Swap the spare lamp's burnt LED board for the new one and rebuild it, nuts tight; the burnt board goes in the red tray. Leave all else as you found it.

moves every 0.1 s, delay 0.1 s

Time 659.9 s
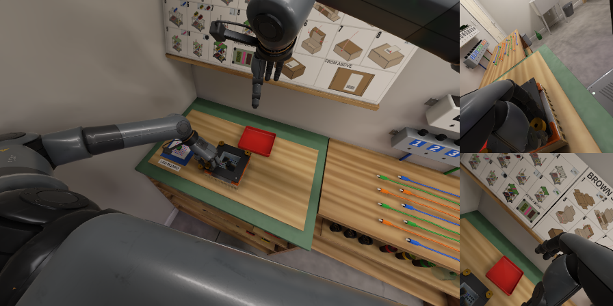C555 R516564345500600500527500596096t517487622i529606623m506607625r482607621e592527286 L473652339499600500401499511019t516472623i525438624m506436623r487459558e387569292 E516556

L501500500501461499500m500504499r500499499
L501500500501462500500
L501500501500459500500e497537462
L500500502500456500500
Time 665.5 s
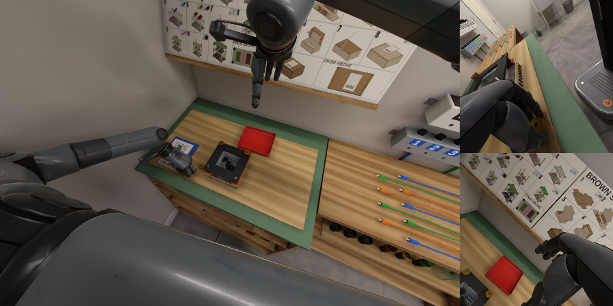C555 R516564345500600500527500596096t517487622i529606623m506607625r482607621e592527286 L444671341500600500404500528019t517471623i525436624m506435623r487458557e386575287 E516556

hold
L500500499
hold
Lt500495499i500502499m500502499
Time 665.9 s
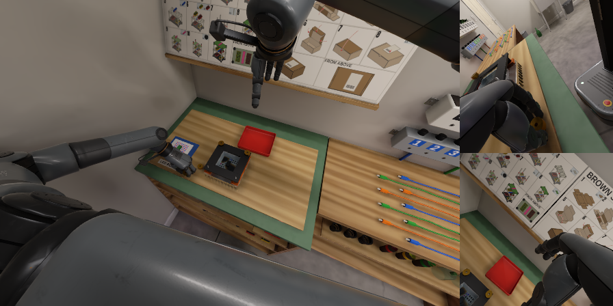C555 R516564345500600500527500596096t517487622i529606623m506607625r482607621e592527286 L444671341500600500404500528019t517471623i525436624m506435623r486458557e386575287 E516556

L500500500t500499500i500501500m500501500
L500499500t500501500i500499500m500499500
L500498500t500502500i500498500m500498500
Lt500502500i500498500m500498500
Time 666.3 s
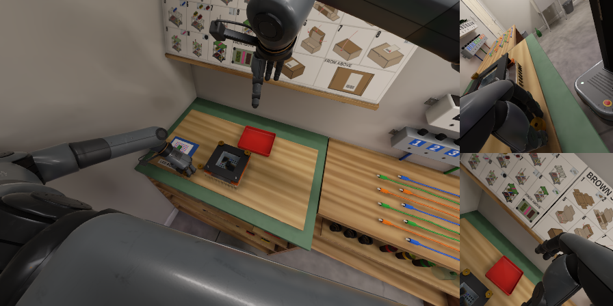C555 R516564345500600500527500596096t517487622i529606623m506607625r482607621e592527286 L444671340500600500404500528022t517473624i525435624m506434624r486458557e386575287 E516556

L500498500t500502500i500497500m500497500
L500494500t500505500i501494500m500495500r500501503
L500485499t500505500r500502506
L504477502500503500500m500497501r500502506
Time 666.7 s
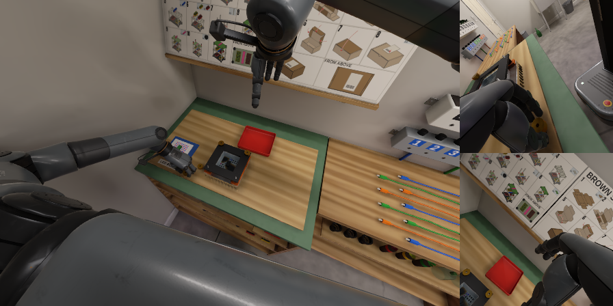C555 R516564345500600500527500596096t517487622i529606623m506607625r482607621e592527286 L444669340500600500404500527030t517477624i526430624m506429624r487459559e385572287 E516556

L512474508500510500500r500501506
L522474515500517500500i500499501r500500504
L529474521500523500500
L533475524500526501500
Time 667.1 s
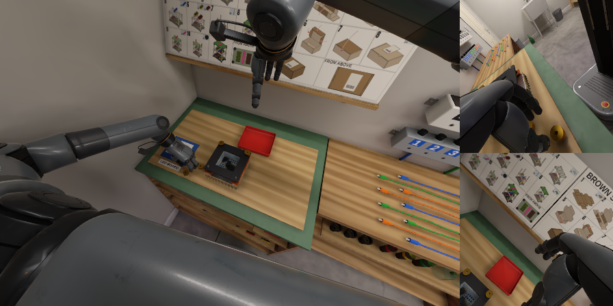C555 R516564345500600500527500596096t517487622i529606623m506607625r482607621e592527286 L450659344500600500409500541035t517479623i526428624m506427625r487460565e387572291 E516556

L535477524500527501500r500500501
L537481525500529500500
L539487526500530500500
L540492527500530500500
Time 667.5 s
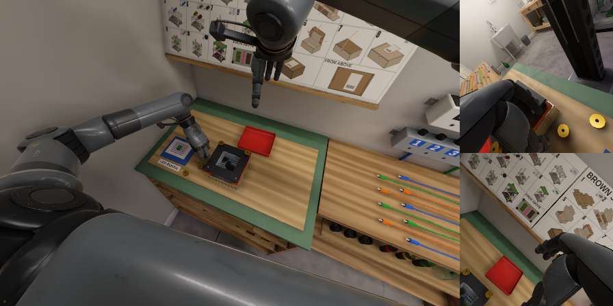C555 R516564345500600500527500596096t517487622i529606623m506607625r482607621e592527286 L467649356500600500438500578035t517479623i526427625m506427625r487460567e410578312 E516556

L539496527501530500500
L535499524501527500500
L527501518501520501500
L516502510501513501500
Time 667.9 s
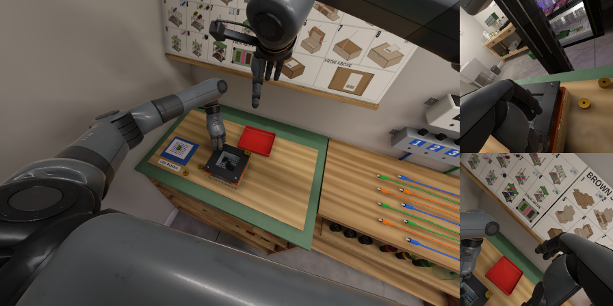C555 R516564345500600500527500596096t517487622i529606623m506607625r482607621e592527286 L483647367500600500476501597035t517479623i526427625m506427625r487460567e437577322 E516556

L506502504
hold
L499500500
hold
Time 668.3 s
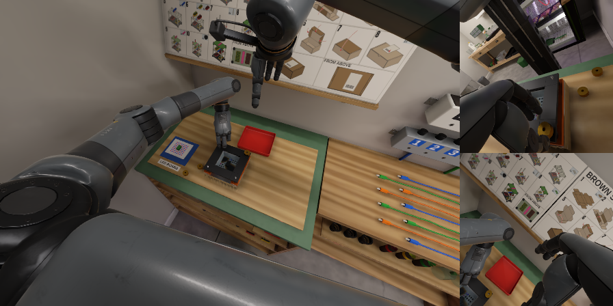C555 R516564345500600500527500596096t517487622i529606623m506607625r482607621e592527286 L486648369500600500484500599035t517479623i526427625m506427625r487460567e441577323 E516556

L500502500
L498506501
L497510501499500499500
L498512500
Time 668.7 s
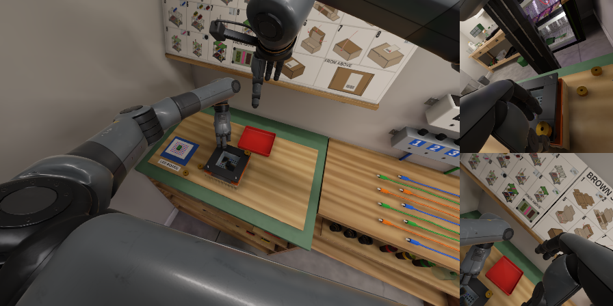C555 R516564345499600500527500596096t517487622i529606623m506607625r482607621e592527286 L485650369500600500484500599035t517479623i526427625m506427625r487460567e442577323 E516556

L500510499500500500500
hold
hold
L500500500
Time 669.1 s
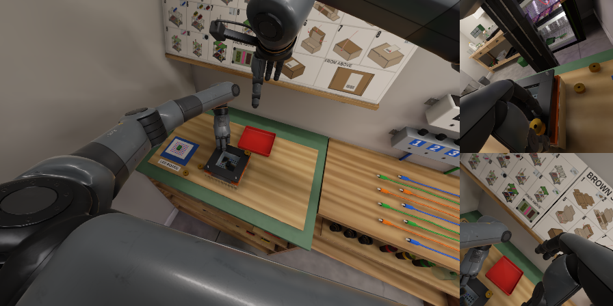C555 R516564345500600500527500596096t517487622i529606623m506607625r482607621e592527286 L485653369500600500484500599035t517479623i526427625m506427625r487460567e444578323 E516556

hold
hold
L501500500500499500500t500495500i499506500m500505500
Lt500490500m500510500
L501500500500499500500t500495500i499507500m500505500
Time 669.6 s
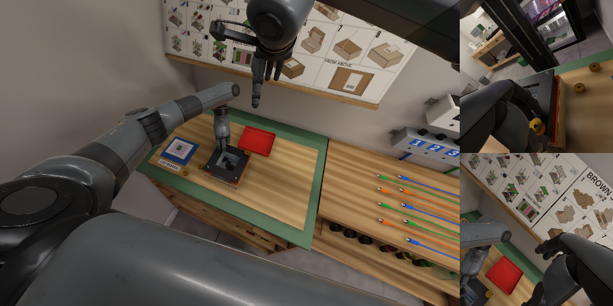C555 R516564345500600500527500596096t517487622i529606623m506607625r482607621e592527286 L485653369500600500483500599030t517476624i526430625m506430625r487460567e444578323 E516556

L501500500500498500500t500496500i499506500m500505500
Lt501496499i500503499m500502499
L500500499501495500500t501488497i500505498m500505498r500500497e492498501
L501499499501475500500t502481494i499508497m500508496
